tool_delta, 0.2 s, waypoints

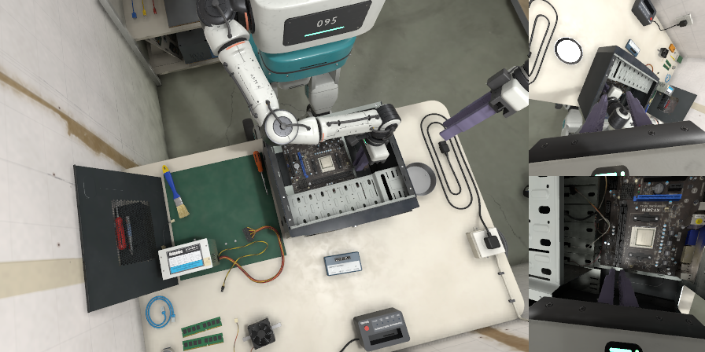R 315 1028 274, -3 97 -25, -20 24 95, 10. L 444 710 281, -46 85 -26, -53 -50 -69, 44. Base. Camera 1802, -1 97 22, 100 1 0

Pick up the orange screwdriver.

R503504477500500500500 L500500500 B500500500
